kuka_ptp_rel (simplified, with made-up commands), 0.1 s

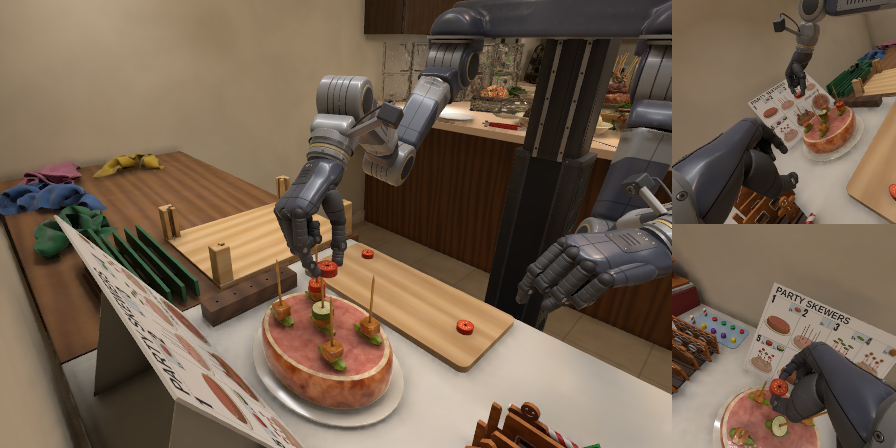R joints -6 57 -16 63 15 -77 28, 671 -7 221, -1 31 -95, 100 0 -1, 13, tips 16 26 124, 16 64 125, 7 44 68, -10 41 60, -21 40 55. L joints 6 18 26 105 52 -92 -44, 495 210 193, 27 -40 -88, -78 44 -44, 18, tips 15 -23 125, 16 -70 126, 6 -44 74, -10 -40 66, -22 -39 59. Torso joints 620. Base. Camera 965 328 489, -62 -66 -43, -73 68 1

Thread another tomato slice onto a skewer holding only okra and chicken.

R: PTP_REL {A1 0.07, A2 0.07, A3 0.05, A4 -0.03, A5 0.05, A6 -0.05, A7 -0.11}
R: GRIP(0.2)
L: GRIP(18.6)
